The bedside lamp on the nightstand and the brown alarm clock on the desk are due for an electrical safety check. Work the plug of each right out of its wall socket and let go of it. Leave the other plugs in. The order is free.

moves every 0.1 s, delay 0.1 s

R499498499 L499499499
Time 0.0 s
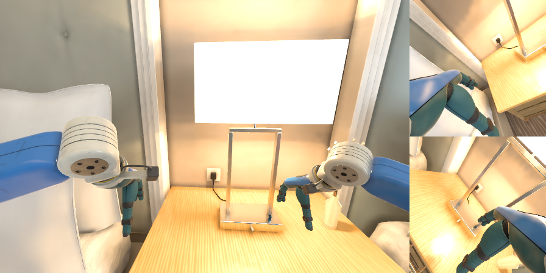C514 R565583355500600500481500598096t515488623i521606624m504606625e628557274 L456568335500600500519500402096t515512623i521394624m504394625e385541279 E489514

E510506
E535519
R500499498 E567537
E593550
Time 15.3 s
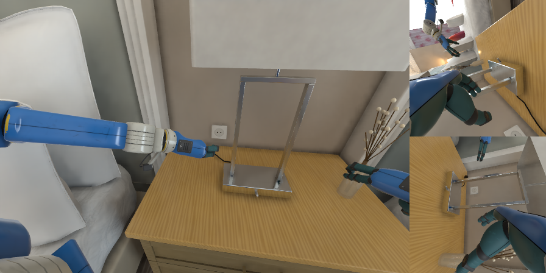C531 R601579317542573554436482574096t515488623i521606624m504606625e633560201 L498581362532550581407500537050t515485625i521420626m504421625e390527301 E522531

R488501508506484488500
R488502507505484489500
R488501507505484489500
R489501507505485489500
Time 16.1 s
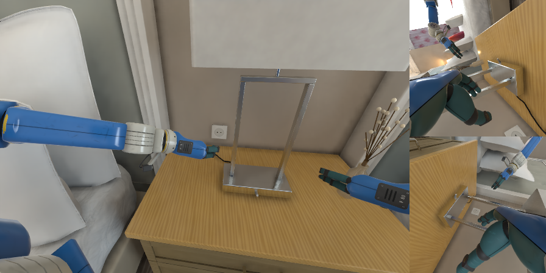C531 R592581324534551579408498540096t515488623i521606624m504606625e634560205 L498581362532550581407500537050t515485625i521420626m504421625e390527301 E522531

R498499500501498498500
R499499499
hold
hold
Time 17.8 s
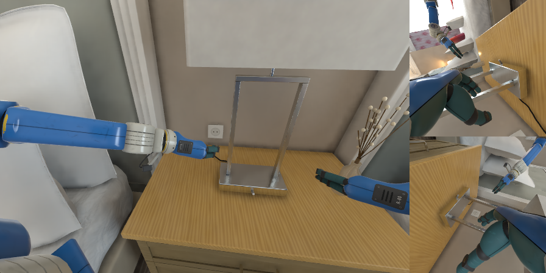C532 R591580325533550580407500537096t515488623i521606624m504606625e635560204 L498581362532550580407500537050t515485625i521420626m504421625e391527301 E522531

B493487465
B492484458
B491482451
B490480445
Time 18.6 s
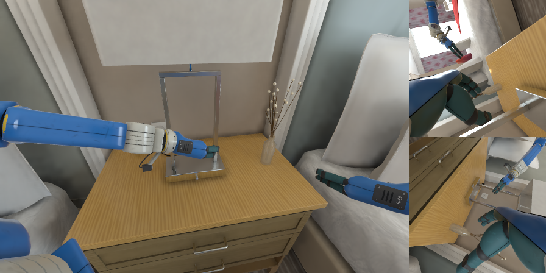C532 R591581325532550580407500537096t515488623i521606624m504606625e634560204 L498581362532550580407500537050t515485625i521420626m504421625e390527301 E522531

B486472424
B484471421
B484471420
R500498498500500500500 B484470418
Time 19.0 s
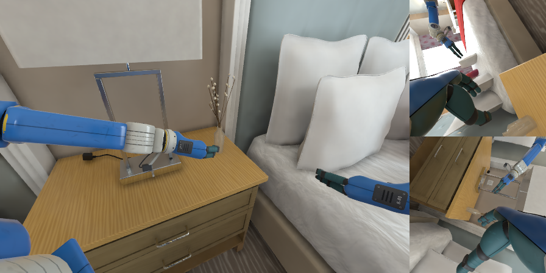C532 R591581325532550580407500537096t515488623i521606624m504606625e634560204 L498581362532550580407500537050t515485625i521420626m504421625e390527301 E522531

B484470417
B484470417
B484470419
B484471421
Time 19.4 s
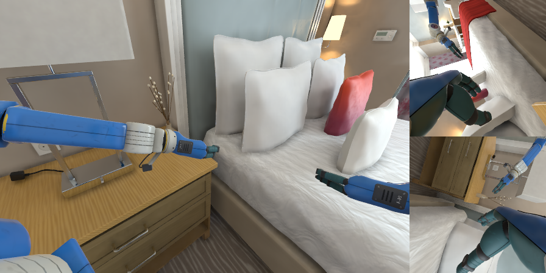C531 R591581325532550580407500537096t515488623i521606624m504606625e632560210 L498581362532550580407500537050t515485625i521420626m504421625e386527299 E522531

B484471422
B485472424
B487474430
B487476434
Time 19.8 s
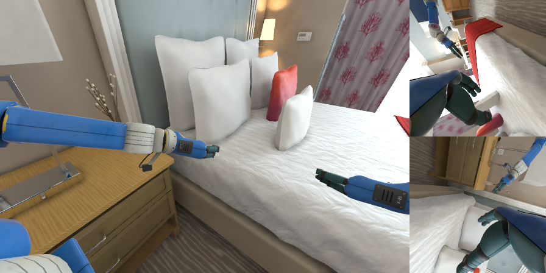C531 R591581325532550581407500537096t515488623i521606624m504606625e632560209 L498581362532550581407499537050t515485625i521420626m504421625e386527300 E522531

B488478439
B489480444
B491481449
B492483456
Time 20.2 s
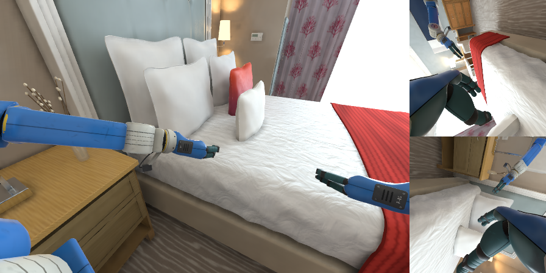C531 R591581325532550581407500537096t515488623i521606624m504606625e634560205 L498581362532550581407500537050t515485625i521420626m504421625e390527302 E522531

B493486462
B494489469
B496491476
B497494484
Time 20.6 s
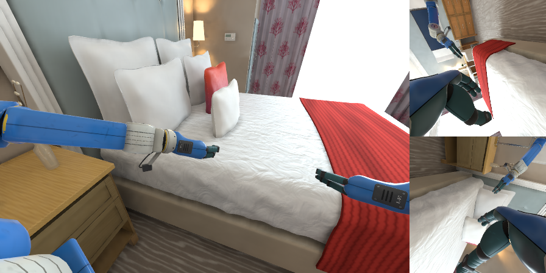C531 R591581325532550581407500537096t515488623i521606624m504606625e633560206 L498581362532550581407500537050t515485625i521420626m504421625e389527301 E522531

B498497491
B500499496
B503498494
B505497487
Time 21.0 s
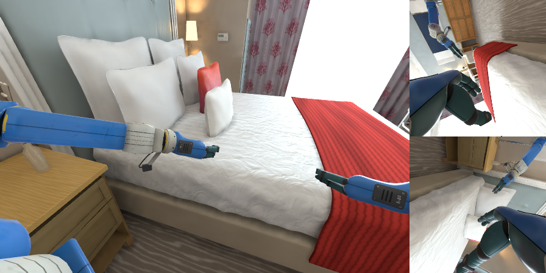C531 R591580325532550580407500537096t515488623i521606624m504606625e634560205 L498581362532550581407500537050t515485625i521420626m504421625e390527302 E522531

B508495479
B510492471
B512490465
B515489458
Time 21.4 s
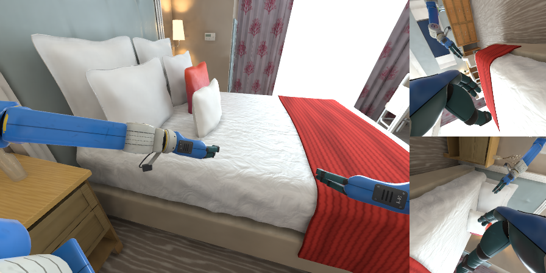C531 R591580325532550580407500537096t515488623i521606624m504606625e634560207 L498581362532550581407500537050t515486625i521420626m504421625e388527299 E522531

R501499498 B518487451
B519485445
B521484439
B522483435
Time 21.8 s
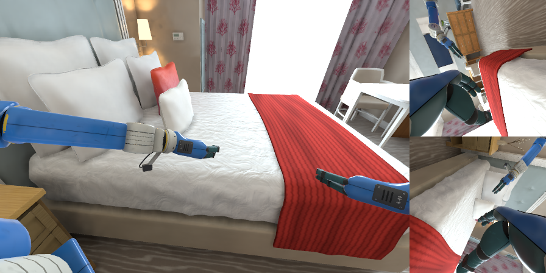C532 R591581325532550580407500537096t515488623i521606624m504606625e634560204 L498581362532550580407500537050t515485625i521420626m504421625e391527301 E522531

B524481430
B525479426
B526478422
B526478421
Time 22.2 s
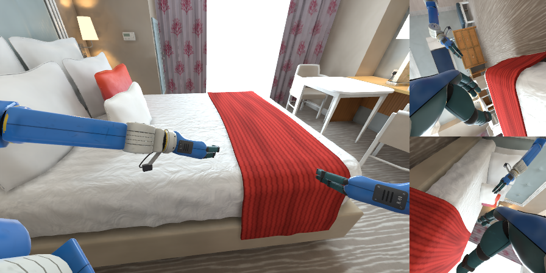C532 R591581325532550580407500537096t515488623i521606624m504606625e633560207 L498581362532550580407500537050t515486625i521420626m504421625e386527297 E522531

B527478420
B528478419
B528478419
B528477417
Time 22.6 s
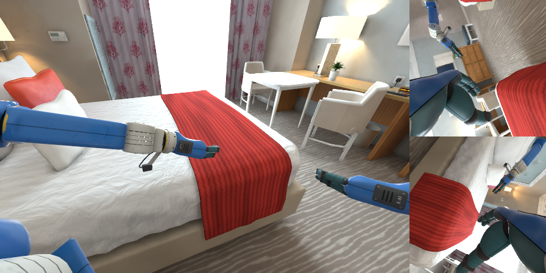C531 R591581325532550580407500537096t515488623i521606624m504606625e634560204 L498581362532550580407500537050t515486625i521420626m504421625e391527301 E522531

B527477419
B526478422
B526479425
B525480427
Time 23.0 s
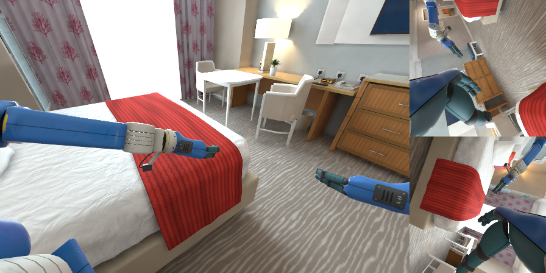C531 R591581325532550580407500537096t515488623i521606624m504606625e634560204 L498581362532550580407500537050t515486625i521420626m504421625e390527301 E522531

B523481431
B521483437
B520484441
B519486446
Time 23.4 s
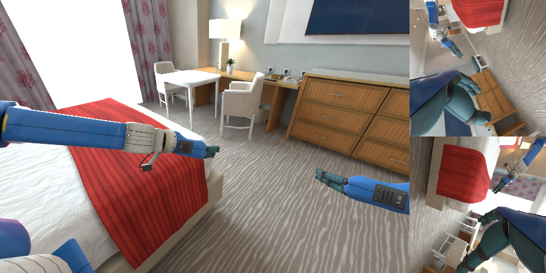C531 R591581325532550580407500537096t515488623i521606624m504606625e633560207 L498581362532550581407500537050t515485625i521420626m504421625e387527298 E522531

B516488453
B514489460
B512491467
B509493473
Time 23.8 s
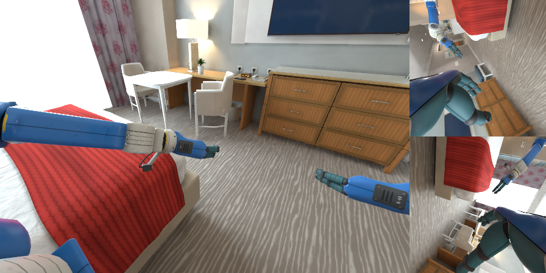C531 R591581325532550580407500537096t515488623i521606624m504606625e633560205 L498581362532550581407500537050t515486625i521420626m504421625e390527301 E522531

B506495480
B504497489
hold
hold
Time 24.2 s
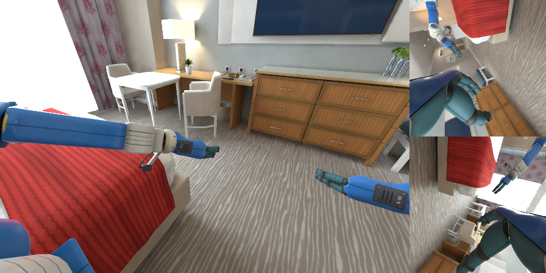C531 R591581325532550580407500537096t515488623i521606624m504606625e633560205 L498581362532550581407500537050t515486625i521420626m504421625e389527301 E522531

hold
hold
hold
hold
R500496499 L500496499
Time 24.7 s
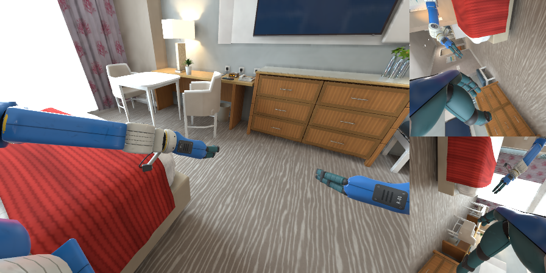C531 R591581325532550580407500537096t515488623i521606624m504606625e634560205 L498581362532550581407500537050t515486625i521420626m504421625e390527301 E522531

R499489499e500492501 L499489499e501491501
R499481499e500482501 L499481499e500482501
R499474499e500476501 L499473499e501474500
R500470499e500474501 L499470499e501472498
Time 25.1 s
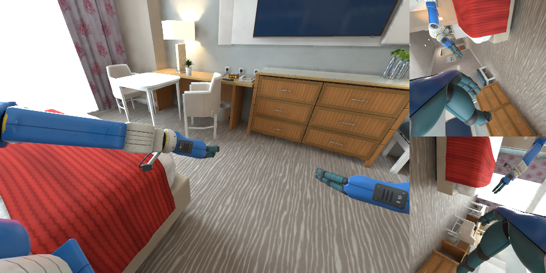C531 R591580325532550580407500537096t515488623i521606624m504606625e634561205 L498580362532550581407500537050t515486625i521420626m504421625e390528301 E522531

R500471499e500476501 L500471499e501474499
R500475499e500478500 L500475499e501477500
R500479499e500481500 L499479499e500480501
R500481499e500481500 L499481499e500481502
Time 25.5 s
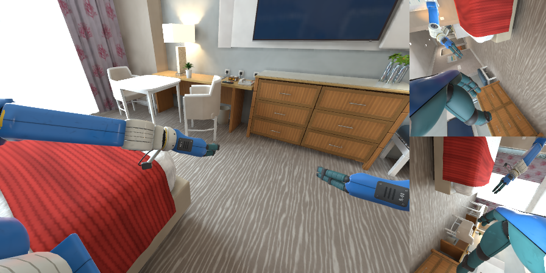C531 R591579325532550580407500537096t515488623i521606624m504606625e634560205 L498579362532550581407500537050t515486625i521420626m504421625e390527301 E522531

R499487499e500486500 L499487499e500486503
R499495499
hold
hold
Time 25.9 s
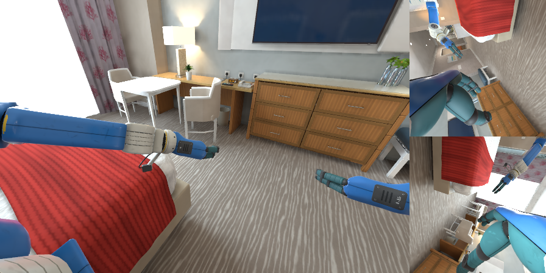C531 R591581325532550580407500537096t515488623i521606624m504606625e634560205 L498581362532550580407500537050t515486625i521420626m504421625e390527301 E522531

hold
hold
hold
B502500500
B505501499
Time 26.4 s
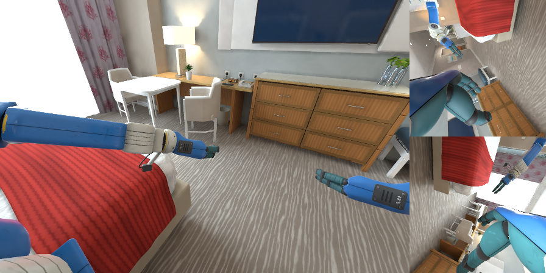C531 R591581325532550580407500537096t515488623i521606624m504606625e634560205 L498581362532550581407500537050t515486625i521420626m504421625e390527301 E522531

B508502499
B512502499
B515502499
B518503498
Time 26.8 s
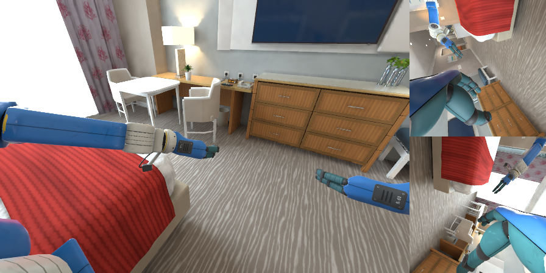C531 R591581325532550580407500537096t515488623i521606624m504606625e634560205 L498581362532550581407500537050t515486625i521420626m504421625e390527301 E522531

B522504498
B526505498
B529505498
B531505497
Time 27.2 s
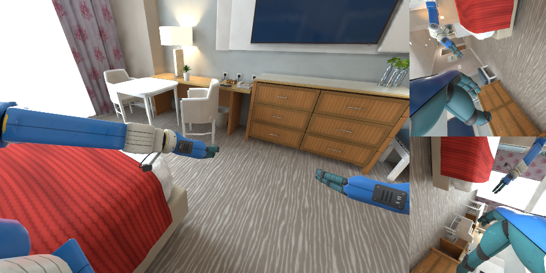C531 R591581325532550580407500537096t515488623i521606624m504606625e633560203 L498581362532550581407500537050t515486625i521420626m504421625e390527299 E522531

B534506497
B538507497
B540507496
B543507496
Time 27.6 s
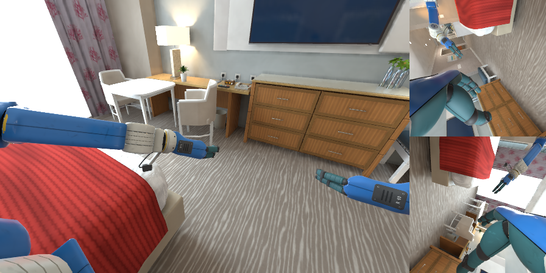C531 R591581325532550580407500537096t515488623i521606624m504606625e633560203 L498581362532550581407500537050t515486625i521420626m504421625e389527299 E522531

B546507496
B549508496
B551509496
B553509495
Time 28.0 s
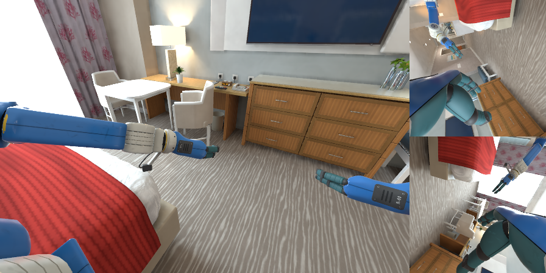C531 R591581325532550580407500537096t515488623i521606624m504606625e633560202 L498581362532550581407500537050t515486625i521420626m504421625e389527298 E522531

B557509495
B558510495
B561511495
B562511494
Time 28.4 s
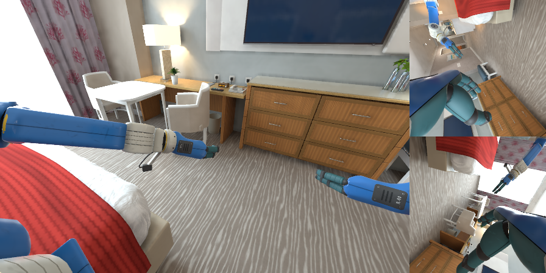C531 R591581325532550580407500537096t515488623i521606624m504606625e634560205 L498581362532550581407500537050t515486625i521420626m504421625e390527301 E522531

B564510494
B566511494
B568512494
B568511494
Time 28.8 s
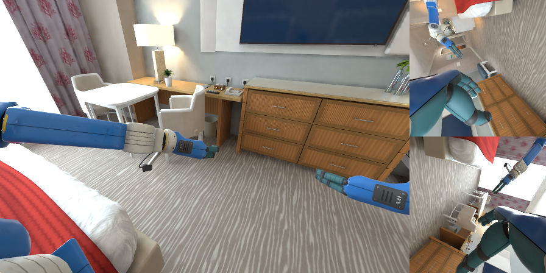C531 R591581325532550580407500537096t515488623i521606624m504606625e633560201 L498581362532550581407500537050t515486625i521420626m504421625e389527297 E522531

B571511494
B572512494
B571513494
B572512494
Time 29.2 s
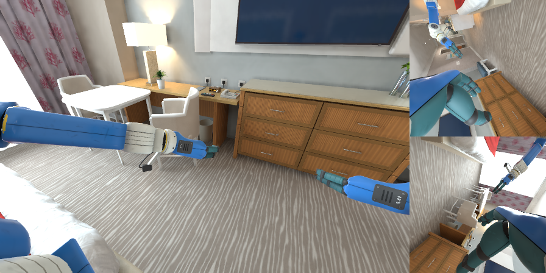C531 R591581325532550580407500537096t515488623i521606624m504606625e633560201 L498581362532550581407500537050t515486625i521420626m504421625e389527297 E522531

B573512494
B573512493
B573512493
B575513494
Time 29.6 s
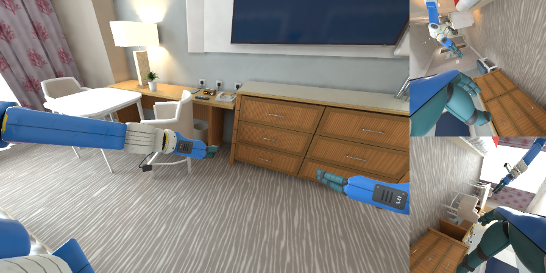C531 R591581325532550580407500537096t515488623i521606624m504606625e633560201 L498581362532550581407500537050t515486625i521420626m504421625e389527297 E522531

B573513494
B575513493
B573512493
B574512494
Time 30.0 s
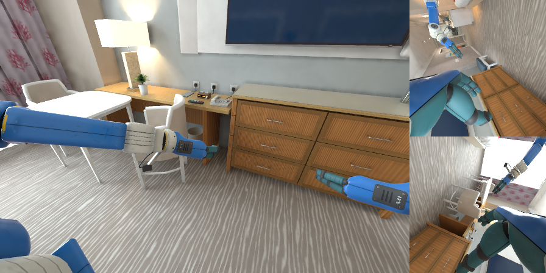C531 R591581325532550580407500537096t515488623i521606624m504606625e634560204 L498581362532550581407500537050t515486625i521420626m504421625e390527301 E522531

B573512494
B571512494
B572512494
B569511494
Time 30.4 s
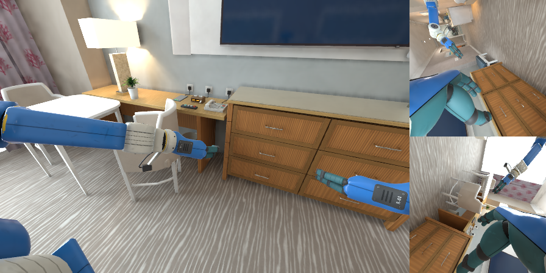C532 R591581325532550580407500537096t515488623i521606624m504606625e633560201 L498581362532550580407500537050t515486625i521420626m504421625e389527297 E522531

B567511494
L500498498 B567511494
B565511494
B565511494
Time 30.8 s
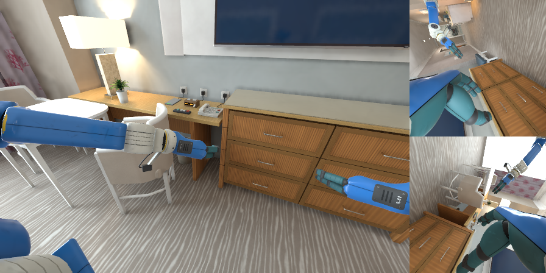C531 R591581325532550580407500537096t515488623i521606624m504606625e633560201 L498581362532550581407500537050t515486625i521420626m504421625e389527298 E522531

B562511494
B560510495
B557510495
B556509495
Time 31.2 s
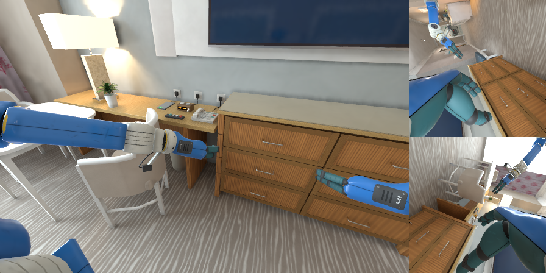C532 R591581325532550580407500537096t515488623i521606624m504606625e634560204 L498581362532550580407500537050t515486625i521420626m504421625e390527301 E522531

B554509495
B551509496
B547508496
B545507496
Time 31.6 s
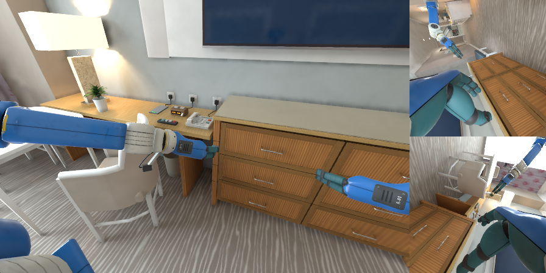C532 R591581324532550580407500537096t515488623i521606624m504606625e633560202 L498581362532550580407500537050t515486625i521420626m504421625e389527298 E522531

B542507496
B540507497
B537507497
B534506497
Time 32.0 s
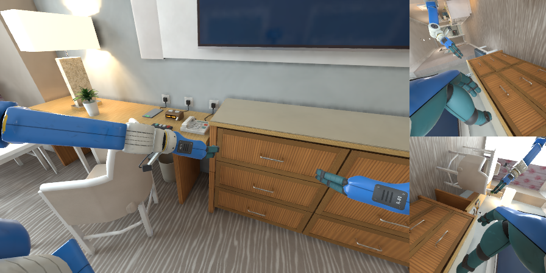C532 R591581325532550580407500537096t515488623i521606624m504606625e634560204 L498581362532550580407500537050t515486625i521420626m504421625e390527301 E522531

B531505497
B527504497
B524504498
B521504499
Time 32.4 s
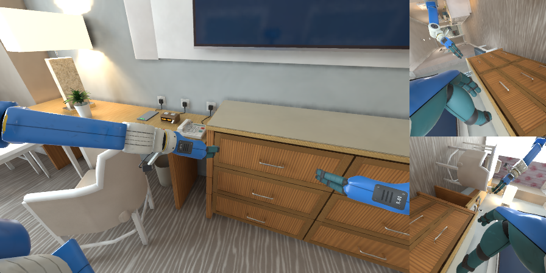C531 R591581325532550580407500537096t515488623i521606624m504606625e633560203 L498581362532550581407500537050t515486625i521420626m504421625e390527300 E522531

B518503499
B514503498
B511502499
B508501499
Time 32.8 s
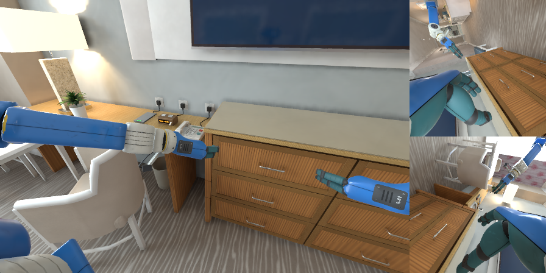C532 R591581325532550580407500537096t515488623i521606624m504606625e634560204 L498581362532550580407500537050t515486625i521420626m504421625e390527301 E522531

hold
hold
hold
hold
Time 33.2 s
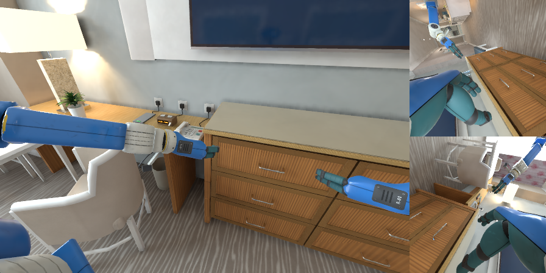C531 R591581325532550580407500537096t515488623i521606624m504606625e634560205 L498581362532550581407500537050t515486625i521420626m504421625e390527301 E522531

hold
hold
B501501500
B505504499
